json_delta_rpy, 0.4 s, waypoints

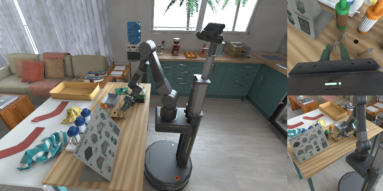R 463 -1 101, 56 46 -69, 64 -77 0, 28. Base. Camera 203 939 876, 7 -84 -55, -100 -8 0

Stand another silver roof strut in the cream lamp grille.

{"arm": {"position": {"x": -0.6, "y": 0.9, "z": -4.4}, "rotation": {"roll": -0.2, "pitch": 0.1, "yaw": 0.0}}}
